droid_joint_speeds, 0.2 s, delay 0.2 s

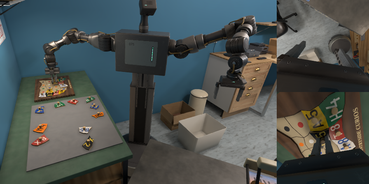R joints 88 124 -117 74 -63 9 20, -23 -781 44, 0 0 -100, -37 93 0, 15. L joints -12 118 6 120 -69 19 129, 360 522 257, 0 0 -100, 0 -100 0, 110. Torso joints 792. Base. Camera 1286 155 718, -88 -12 -46, -16 99 4

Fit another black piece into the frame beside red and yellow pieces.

[0.06, 0.01, -0.10, -0.01, 0.06, -0.01, -0.01, 0.91, 0.00, 0.00, 0.00, 0.00, 0.00, 0.00, 0.00, 0.00, 0.000, 0.000, 0.000, 0.00]
